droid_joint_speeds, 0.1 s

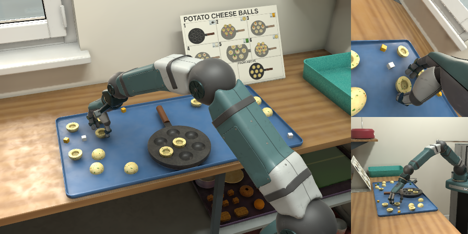R joints 12 45 75 23 0, 753 -134 32, 0 0 -100, 98 -21 0, 49, tips 15 15 124, 24 79 126, 7 79 125. Torso joints 489. Base. Camera -2 562 775, 46 -68 -57, -83 -56 1

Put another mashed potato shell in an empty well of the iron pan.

[0.00, 0.00, 0.02, -0.02, 0.00, 0.48, 0.000, 0.000, 0.000, 0.000, 0.000, 0.000, 0.000, 0.000, 0.000, 0.000, 0.000, 0.000, 0.00]
